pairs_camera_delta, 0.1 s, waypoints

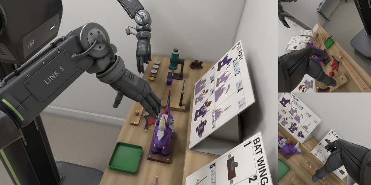R -8 35 592, -3 73 68, 99 11 -8, 81, tips 13 -10 103, 18 89 104, 3 90 105, -11 90 102, -24 88 86. L 17 -120 1087, 16 80 58, 17 -61 78, 75, tips 13 5 104, 20 -83 105, 5 -83 105, -8 -34 55, -18 -33 50. Base. Camera 796, 2 -79 -62

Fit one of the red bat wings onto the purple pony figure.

R: position x=-1 y=-4 z=+7 rotation rx=-4.8 ry=-2.1 rz=-2.6 thumb thumb_x=+0 thumb_y=+0 thumb_z=+0 | L: position x=+0 y=+0 z=-1 grip=+1 thumb thumb_x=+0 thumb_y=+0 thumb_z=+0 index index_x=+0 index_y=+0 index_z=+0 middle middle_x=+0 middle_y=+0 middle_z=-1 ring ring_x=+0 ring_y=+0 ring_z=+0 little little_x=+0 little_y=+0 little_z=+0 | base forward=+1 left=-1 turn_left=+0.0
